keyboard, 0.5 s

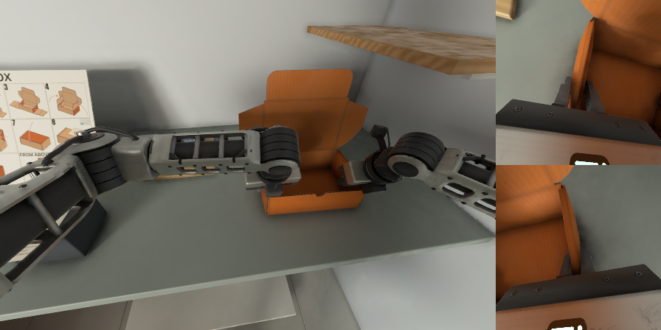R 265 367 369, -5 83 55, 99 0 10, 9. L 48 359 344, 0 88 48, 99 -6 11, 26. Base. Head 6 40. Camera 392, 0 64 77, 100 0 0

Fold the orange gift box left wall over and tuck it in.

R> x9 L> a6 f1 w2 i2 e1 j3 x24
